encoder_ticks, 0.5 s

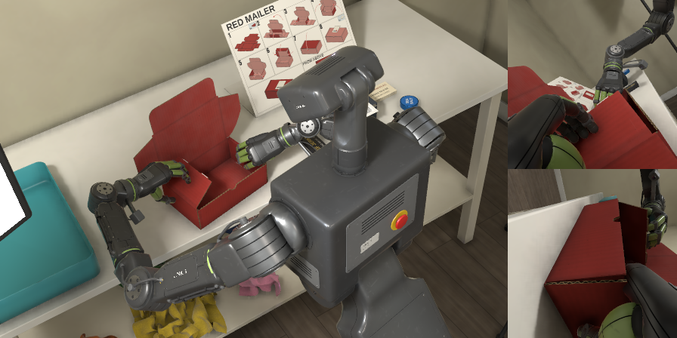R joints 24 37 -36 99 75 -39 -84, 526 -112 31, 67 18 -72, -5 98 19, 4, tips 15 33 124, 21 50 125, 1 52 125, -12 55 121, -28 60 109. L joints 44 31 -33 69 114 -78 -79, 517 119 104, 1 -57 -82, -1 82 -57, 48, tips 15 -14 124, 21 -77 125, 4 -79 125, -13 -80 121, -28 -82 109. Torso joints 415. Base. Camera -654 700 1391, 59 -41 -69, -64 -76 -9
2322,2474,1637,3170,2899,1599,1095,4,15,33,124,21,50,125,1,52,125,-12,55,121,-28,60,109,2544,2406,1669,2831,3347,1161,1154,48,15,-14,124,21,-77,125,4,-79,125,-13,-80,121,-28,-82,109,415,0,0,2048

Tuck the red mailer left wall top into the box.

2309,2470,1638,3165,2898,1622,1075,0,22,75,101,18,29,114,5,39,117,-11,47,118,-27,59,109,2574,2393,1569,2840,3233,1205,1195,29,16,-23,123,21,-73,124,4,-79,125,-13,-73,121,-28,-75,109,416,0,0,2048
